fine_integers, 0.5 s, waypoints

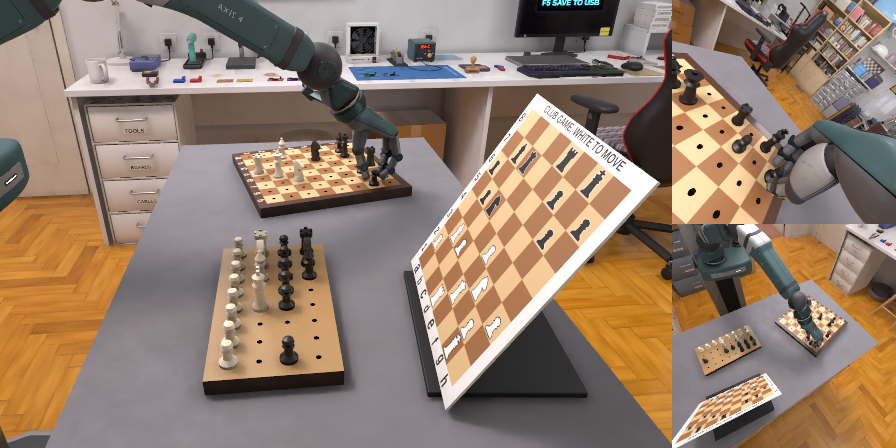R 737 284 897, 0 0 -100, 93 37 0, 16, tips 15 31 125, 24 62 126, 6 62 125. Camera 675 -660 1274, -1 89 -46, 100 1 0
73708,28429,89651,-17665,-25977,-1,1580,1512,3107,12475,2404,6206,12576,604,6169,12495

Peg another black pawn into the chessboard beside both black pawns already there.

73467,27317,93468,-17893,-25824,3,1612,1520,3079,12494,2413,6167,12586,600,6112,12494
